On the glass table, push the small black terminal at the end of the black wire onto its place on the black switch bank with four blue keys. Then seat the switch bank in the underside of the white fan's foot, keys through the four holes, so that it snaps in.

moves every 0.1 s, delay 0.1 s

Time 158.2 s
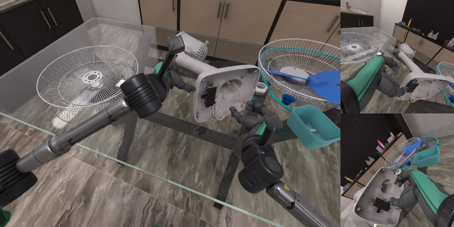C551 R550595330469529590595511529040t515519624i523574625m506574625r490540566l479539560e597590217 L510580346569562538549499413061t515491625i524415625m506415625r490460566l478461559e415583278

hold
hold
hold
hold
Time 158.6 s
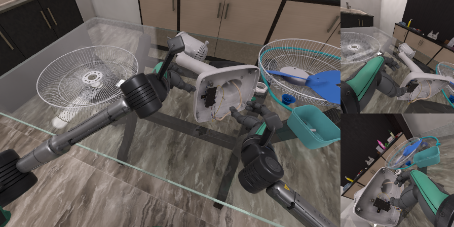C551 R551595330469529590595511529040t515519624i523574625m506574625r490540566l479539560e597590217 L510580346569562538549499413061t515491625i524415625m506415625r490460566l478461559e415583278

done
